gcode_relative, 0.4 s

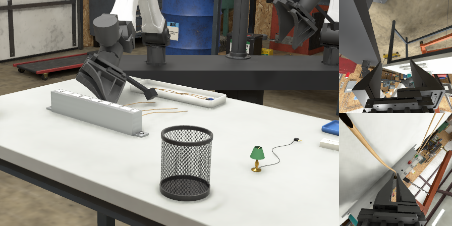R 652 -461 28, 90 -23 -38, 44 46 77, 8. L 269 68 109, 4 -62 -78, 97 21 -13, 75. Camera 1857 -494 389, -95 13 -30, 13 99 3

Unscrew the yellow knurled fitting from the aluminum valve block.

T1 G91 G1 X-0.1 Y0.2 Z0.1 A-20.3 B19.1 C-3.7 S3.1
T2 G91 G1 X-0.4 Y0.1 Z0.1
